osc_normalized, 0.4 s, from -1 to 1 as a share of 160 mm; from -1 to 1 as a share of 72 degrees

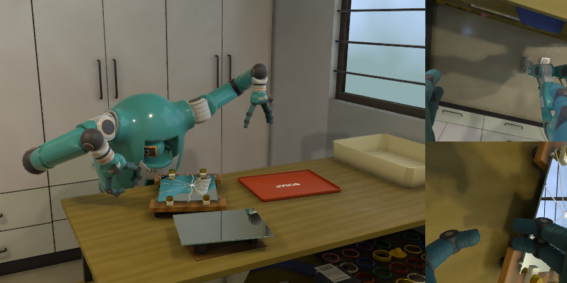R 444 -309 78, -8 56 -82, 15 82 55, 34, tips 0 -26 130, 12 25 131, -12 25 131. L 270 450 171, -1 0 -100, 0 -100 0, 126, tips 0 75 145, 12 -74 147, -12 -74 147. Base. Camera 1816 -1011 640, -76 59 -26, 61 79 0

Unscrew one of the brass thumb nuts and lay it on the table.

[0.170, 0.311, -0.031, -0.004, 0.024, 0.057, 0.47, 0.000, 0.000, 0.000, 0.000, 0.000, 0.000, 0.000, 0.000, 0.000, 0.000, 0.000, 0.000, 0.000, 0.000, 0.000, -1.00, 0.000, 0.000, 0.000, 0.000, 0.000, 0.000, 0.000, 0.000, 0.000, 0.000, 0.000, 0.000]
